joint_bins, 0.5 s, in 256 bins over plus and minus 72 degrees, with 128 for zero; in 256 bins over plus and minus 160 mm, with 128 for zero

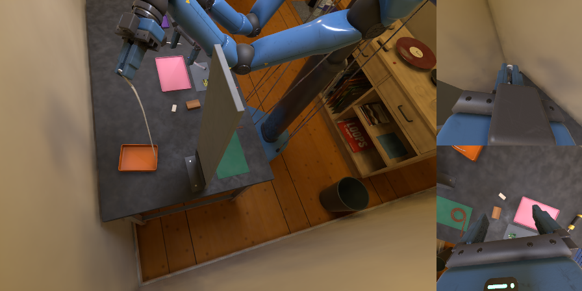R joints -23 25 105 2 -108 166, 572 0 304, 33 17 -93, 61 -79 7, 94. L joints -7 52 84 -58 -95 21, 727 329 561, 42 80 -42, 77 -56 -30, 12. Torso joints 745. Camera 625 706 978, -19 -38 -90, -98 14 15

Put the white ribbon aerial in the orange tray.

128 128 128 128 128 128 255 127 135 106 119 129 141 12 128
